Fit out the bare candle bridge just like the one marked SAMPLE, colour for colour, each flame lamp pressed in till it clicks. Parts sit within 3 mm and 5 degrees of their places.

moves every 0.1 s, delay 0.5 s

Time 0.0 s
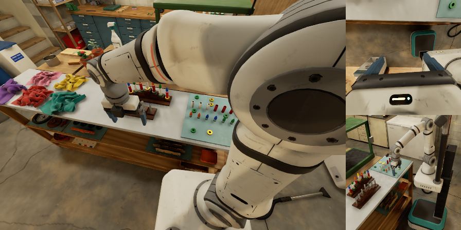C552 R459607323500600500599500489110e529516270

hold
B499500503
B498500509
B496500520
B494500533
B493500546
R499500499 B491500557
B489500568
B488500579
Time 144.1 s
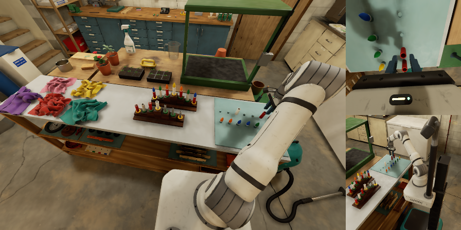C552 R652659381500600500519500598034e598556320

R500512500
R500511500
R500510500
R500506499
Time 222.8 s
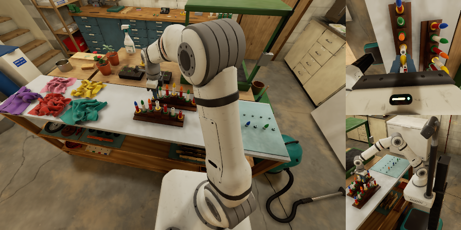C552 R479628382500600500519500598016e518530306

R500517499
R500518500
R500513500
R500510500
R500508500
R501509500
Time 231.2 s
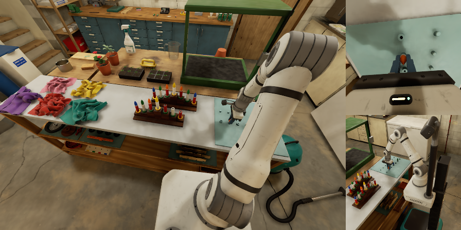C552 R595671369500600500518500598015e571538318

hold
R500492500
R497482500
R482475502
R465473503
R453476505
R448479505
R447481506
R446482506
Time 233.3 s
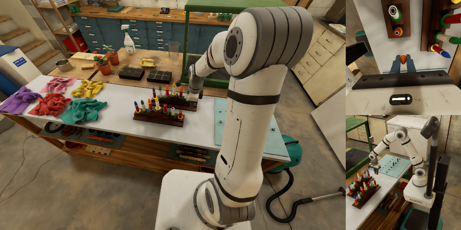C552 R524641376501600500518500598015e536525303

R466494503
R478499502
R490501501
hold
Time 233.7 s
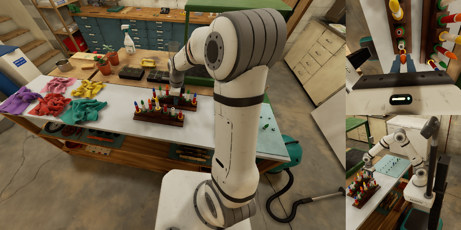C552 R502634378501600500518500598015e527526304

hold
hold
hold
hold
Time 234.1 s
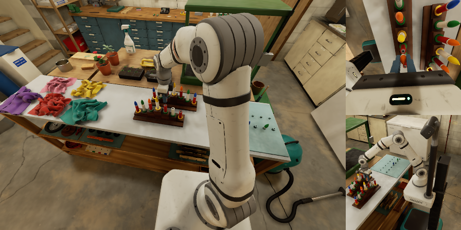C552 R491633379500600500519500598015e523528305

hold
R500508500
R500516499
R499517500
R499512500
R500509500
R500508500
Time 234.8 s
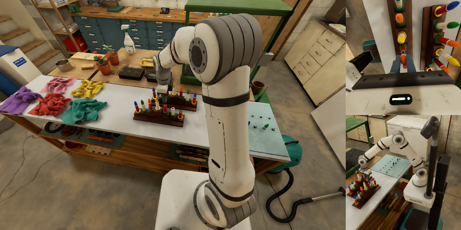C552 R491633379500600500518500598015e523528306

R500510500
R500511500
hold
hold
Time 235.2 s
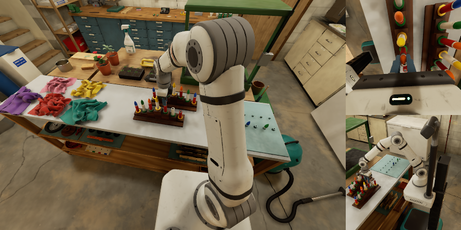C552 R491640379500600500518500598015e522530308

R500503500
R500500500
R500499500
hold
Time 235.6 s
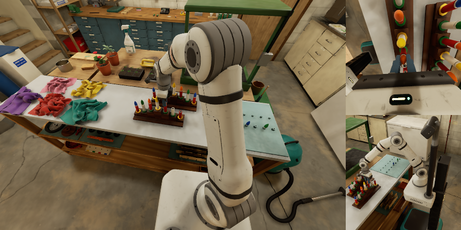C552 R491642379500600501518499598015e521530309

hold
hold
hold
hold
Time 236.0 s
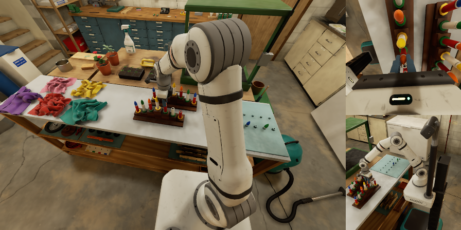C552 R491642379500600500518500598015e521530309

R500498500
hold
hold
hold
hold
hold
R500500500
hold
hold
hold
R500500500500500500516
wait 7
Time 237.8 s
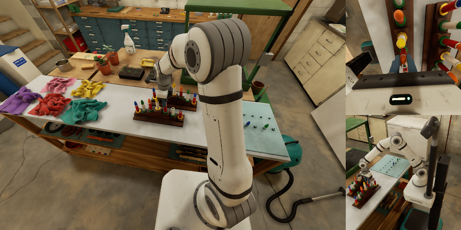C552 R491642379500600500518500598028e521530309

R500488500
R502477500
R512470498
R524471496
R538482495
R549496494
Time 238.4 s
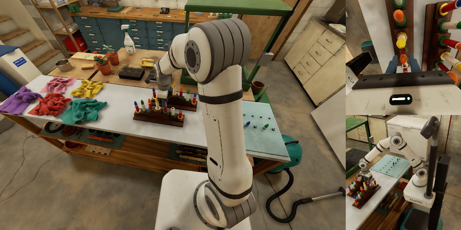C552 R491640379500600500518500598031e522530308

R554504493
R555506493
R555507493
R555508492
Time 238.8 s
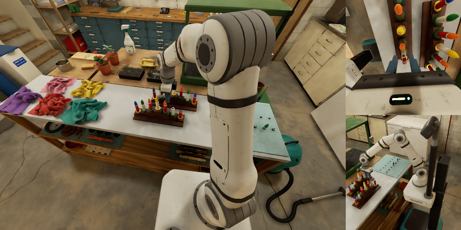C552 R500629378500600500518500598031e528525301

R555508493
R554509493
R554509493
R554510493
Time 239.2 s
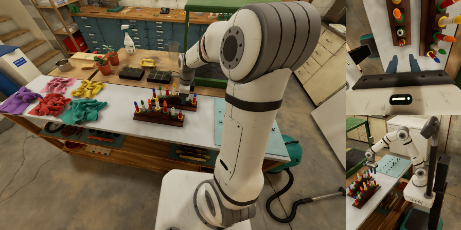C552 R524632375499600500518500598031e537522298

R554510492
R554510493
R554510493
R554511493
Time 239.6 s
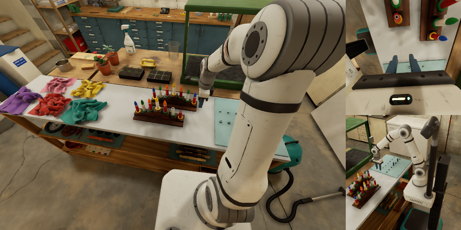C552 R547636372499600500518500598031e545522297

R554511494
R554511494
R554512493
R554512493
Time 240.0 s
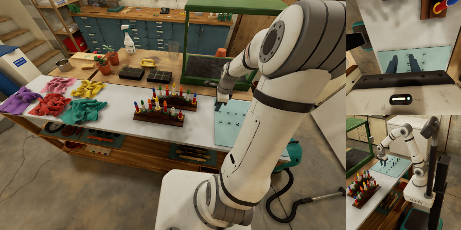C552 R570640369499600500518500598031e553523298

R554512493
R554512494
R554513493
R554513493
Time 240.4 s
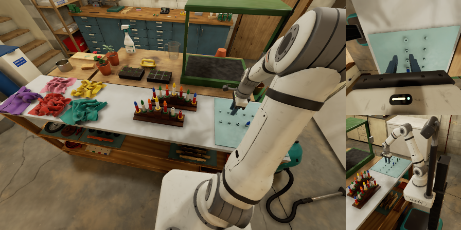C552 R593645366499600500518500598031e563526301

R553514493
R552514494
R549515494
R544514494
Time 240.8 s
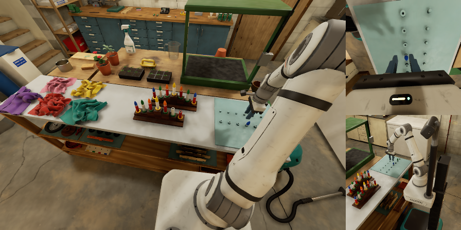C552 R616650363499600500518500598031e575531305

R532512496
R519509498
R508506499
hold
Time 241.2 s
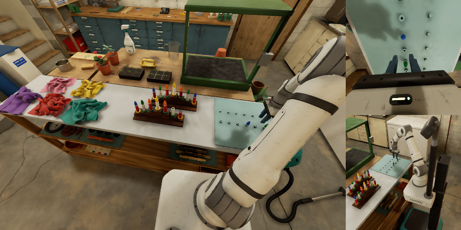C552 R638656360499600500518500598031e589539307

R500500500
hold
hold
hold
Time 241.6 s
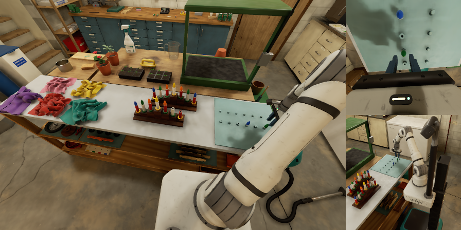C552 R648661359500600500518500598031e595544308

hold
R500505500
R500510500
R500513500
R500513500
R500513500
R500513500
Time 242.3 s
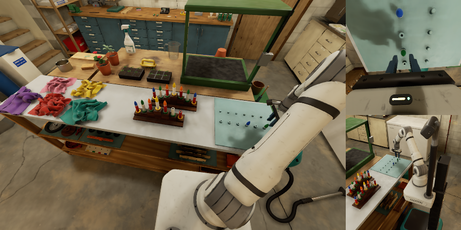C552 R648661359500600500518500598031e595545309

R500513500
R500511500
R500506500
hold
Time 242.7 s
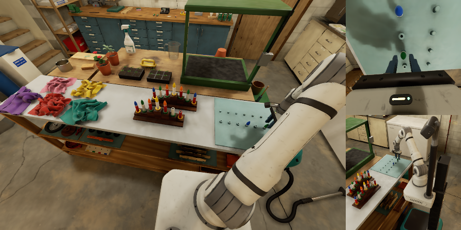C552 R648667359500600500518500598031e597547311

hold
R500500500500500500468
hold
hold
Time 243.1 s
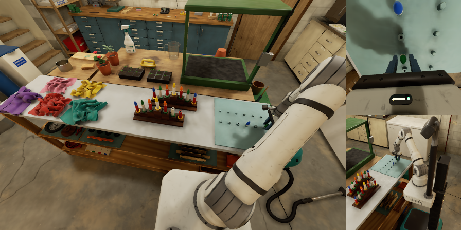C552 R648671359500600500518500598031e598550312

hold
hold
hold
hold
hold
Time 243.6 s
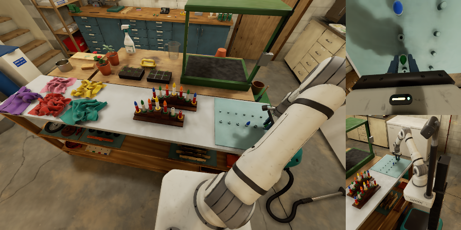C552 R648672359500600500518500598017e599550312

R500491499
R498481500
R487473502
R472470503
R460473505
R452478506
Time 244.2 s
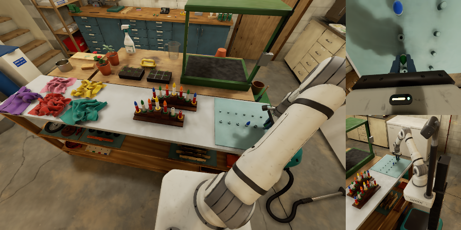C552 R648670359500600500518500598016e598549311

R449483506
R448485506
R447486506
R447487507
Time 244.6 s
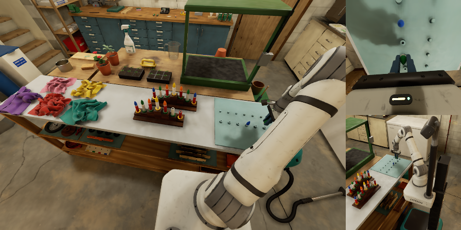C552 R638659360500600500518500598016e589540308

R447488507
R447489507
R447490507
R447490507
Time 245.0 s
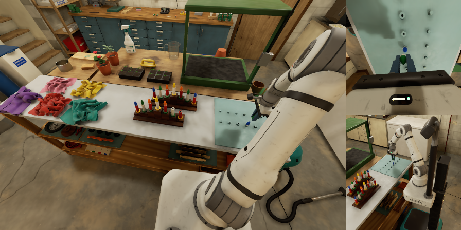C552 R616652363501600500518500598016e575532305

R447491507
R446491506
R446491507
R446492507
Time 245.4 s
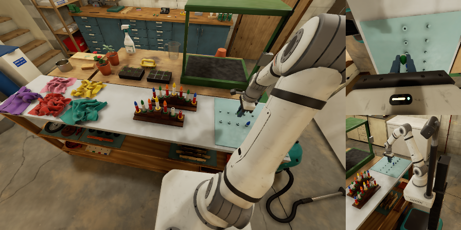C552 R593647366501600500518500598016e563527303

R447492507
R447493507
R446493507
R446493507
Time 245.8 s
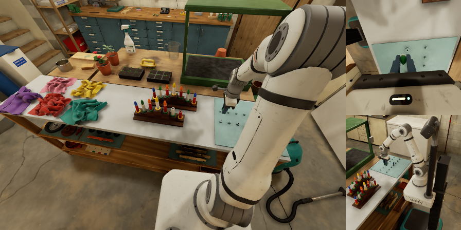C552 R570643369501600500518500598016e553524300

R446494507
R446494507
R446495507
R447496507
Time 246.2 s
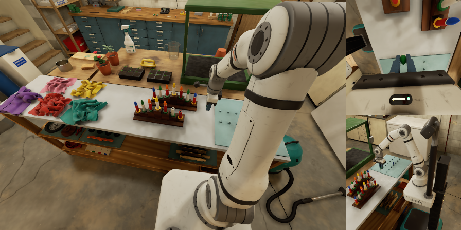C552 R547640371501600500518500598016e544523299

R450498507
R455499506
R467501505
R479503503
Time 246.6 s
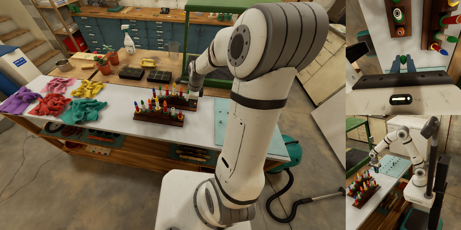C552 R524638374501600500518500598016e536524300

R491503501
hold
R500499500
hold
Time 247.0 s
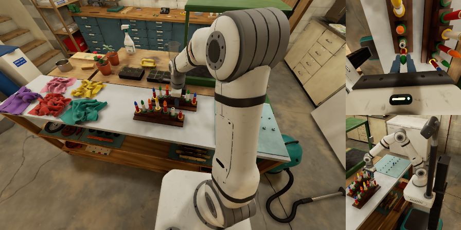C552 R505637377501600500518500598016e529526303

hold
hold
hold
R500509500
R500517500
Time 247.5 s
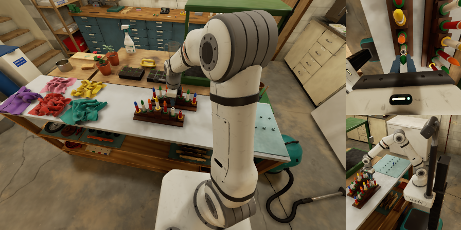C552 R502638377500600500518500598016e528527304

R500517500
R500513500
R500510499
R500508500
R500509500
